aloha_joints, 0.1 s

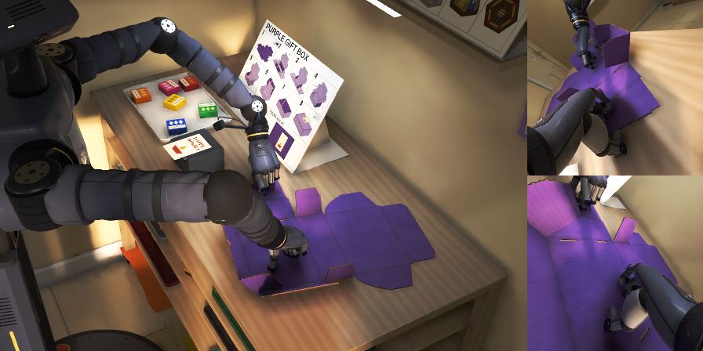R joints 98 20 -144 94 19 -16 97, 544 -76 -1, 2 0 -100, 74 67 1, 28, tips 15 17 107, 16 77 108, 7 43 74, -10 40 66, -21 39 60. L joints 84 41 -124 72 -26 42 83, 537 202 -2, 0 -7 -100, -4 100 -7, 27, tips 16 -17 106, 16 -76 107, 6 -44 74, -10 -40 66, -22 -39 60. Torso joints 706. Base. Camera 264 -1206 1178, 16 77 -62, 98 -20 0
[1.469, 0.710, -2.172, 1.262, -0.457, 0.739, 1.456, 0.29, 0.016, -0.017, 0.106, 0.016, -0.076, 0.107, 0.006, -0.044, 0.074, -0.010, -0.040, 0.066, -0.022, -0.039, 0.060, 1.703, 0.351, -2.519, 1.638, 0.338, -0.271, 1.691, 0.29, 0.015, 0.017, 0.107, 0.016, 0.077, 0.108, 0.007, 0.043, 0.074, -0.010, 0.040, 0.066, -0.021, 0.039, 0.060, 0.706, 0.000, 0.000, 0.000]

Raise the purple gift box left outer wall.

[1.455, 0.685, -2.166, 1.240, -0.450, 0.741, 1.458, 0.29, 0.016, -0.017, 0.106, 0.016, -0.076, 0.107, 0.006, -0.044, 0.074, -0.010, -0.040, 0.067, -0.021, -0.039, 0.060, 1.660, 0.344, -2.521, 1.595, 0.327, -0.247, 1.684, 0.37, 0.012, 0.014, 0.109, 0.015, 0.084, 0.112, 0.007, 0.043, 0.074, -0.010, 0.040, 0.066, -0.021, 0.039, 0.059, 0.705, 0.000, 0.000, -0.001]
